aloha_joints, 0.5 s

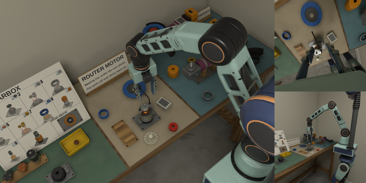R joints -16 25 -4 102 0 53 24, 501 100 147, 0 -3 -100, -21 -98 3, 53. Torso joints 429. Base. Camera -111 485 1118, 53 -30 -80, -59 -80 -10
[-0.278, 0.444, -0.068, 1.781, 0.004, 0.926, 0.426, 0.38, 0.429, 0.000, 0.000, 0.000]

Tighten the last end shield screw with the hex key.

[-0.275, 0.447, -0.068, 1.778, 0.005, 0.926, 0.422, 0.64, 0.429, 0.000, 0.000, 0.000]
